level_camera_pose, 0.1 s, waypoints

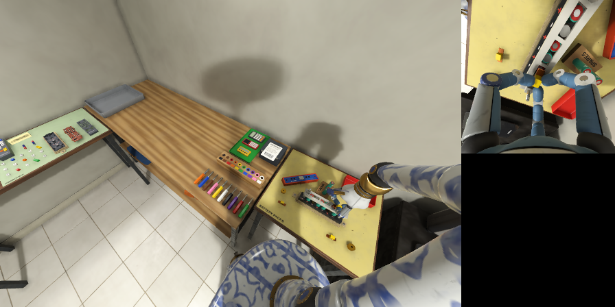R 446 629 231, 0 100 0, 61 0 80, 12, tips 0 -14 132, 13 7 132, -11 7 131. Base. Camera 1505, 0 77 63, 100 0 0
R612657308500600500561500580012t500500500i500500500m500500500 B500500500

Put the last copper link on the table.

R613649306501600500561499579000t500505497i493496495m506497495 B500501500
